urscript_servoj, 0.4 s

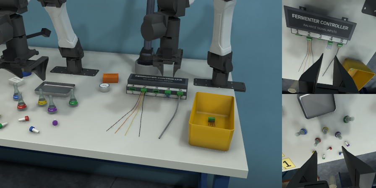R joints 0 26 72 83 89 3, 400 -297 127, -1 2 -100, 6 100 2, 75. L joints 40 4 103 72 90 40, 243 112 108, 1 -1 -100, 0 100 -1, 34. Camera 1212 192 528, -87 -16 -46, -18 98 1
servoj([-0.0076, 0.4486, 1.2505, 1.4496, 1.5482, 0.0496]) # right
rq_move(0) # right
servoj([0.6903, 0.0771, 1.7957, 1.2595, 1.5693, 0.6931]) # left
rq_move(139) # left

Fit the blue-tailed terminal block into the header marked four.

halt
